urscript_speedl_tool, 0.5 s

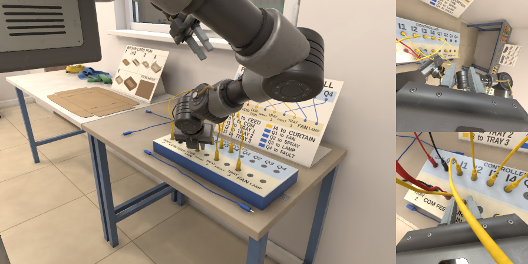R 3 402 807, 11 76 64, 99 0 -17, 26. L 22 104 809, 58 72 -39, 45 -68 -58, 30. Base. Camera 1208, 1 40 92, 100 -1 0

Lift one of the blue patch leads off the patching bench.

speedl(in_tool([0.001, 0.003, -0.107, 0.01, 0.00, -0.01]), a=5) # right
rq_move(195) # right
speedl(in_tool([0.023, -0.115, -0.068, 0.12, 0.01, 0.17]), a=5) # left
rq_move(184) # left
set_base([0.000, 0.000, 0.000])
